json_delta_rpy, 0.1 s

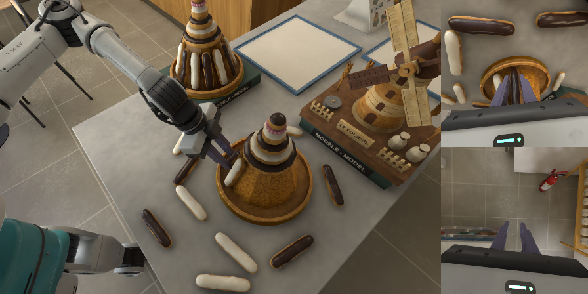R 503 -364 314, 13 -22 -97, -87 -50 0, 32. L 529 300 60, 45 -9 -89, 35 93 8, 29. Base. Camera 514 -5 608, -1 54 -84, 100 -5 -5

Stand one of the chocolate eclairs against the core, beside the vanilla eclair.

{"left": {"grip": 0.31}}
